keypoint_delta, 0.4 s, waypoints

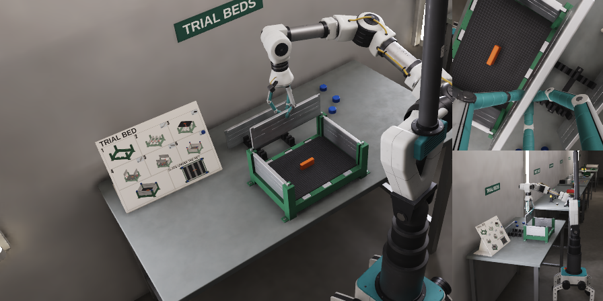R 61 1124 1445, 2 100 -2, -51 3 86, 0, tips 0 -10 196, 4 4 196, -3 4 196. Base. Camera 1368, -9 66 75, 99 14 0

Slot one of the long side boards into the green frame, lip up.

R499609500525499463480501540t500529487i467479480m533479480 B500500500
